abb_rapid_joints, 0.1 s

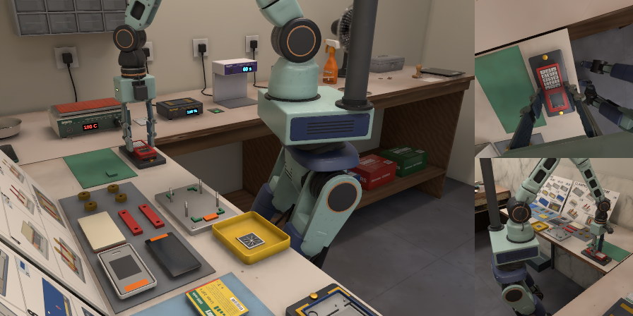R joints 3 31 -10 119 10 30 47, 442 -84 48, 1 0 -100, -92 -38 0, 48. Torso joints 398. Base. Camera 374 976 414, -18 -91 -38, -98 20 0
MoveAbsJ [2.6,31.3,-10.3,119.1,10.3,30.0,47.2], vmax, fine, tool0;
g_MoveTo 48.5;
Set_torso [397.7];
Set_base [0.0,0.0,0.0];

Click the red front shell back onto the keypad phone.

MoveAbsJ [2.8,32.1,-10.0,118.9,10.6,29.4,47.1], vmax, fine, tool0;
g_MoveTo 36.4;
Set_base [-0.1,0.2,0.0];
